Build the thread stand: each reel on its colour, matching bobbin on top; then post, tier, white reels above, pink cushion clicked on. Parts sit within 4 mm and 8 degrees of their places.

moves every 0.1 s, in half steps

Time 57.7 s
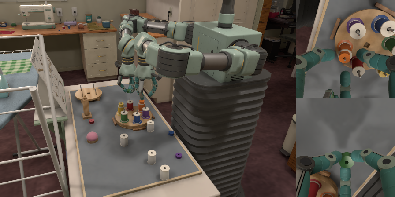C529 R479642530500600500596500527018t500485646i516509646m484509646e479572599 L501630493499600500473500404041t500528646i524486646m475485647e524566427

R501444368500510500500i489494495m513495494 L570522415501504498500
R500450364500508500500 L572538413
R501452362500508500500 L574544414500504500500
R502454364499508502500 L575546416
R502454364499510502500 L573544416500504500500
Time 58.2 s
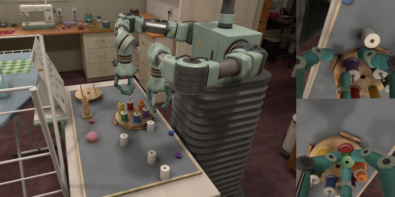C529 R479633504501600501598499521018t500485646i516509646m485510646e476566571 L514637477500600500471500404043t500530646i525485646m475485647e537571409

R502460366499510502500 L573546418
R501482378500508500500 L567548424498504499500
R502508397498506499500 L558550435
R501532434 L541546455
R500540467498504501500 L525536474e531520477
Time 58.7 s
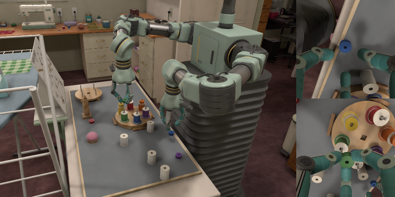C529 R479629478501600501599499515018t500485646i516509646m485510646e480566547 L528647460500600500468500405043t500530646i525485646m475485647e553578395

R500530492 L513522491e516510488
L504508499e505502497
hold
L502498501500500500500
L502498501
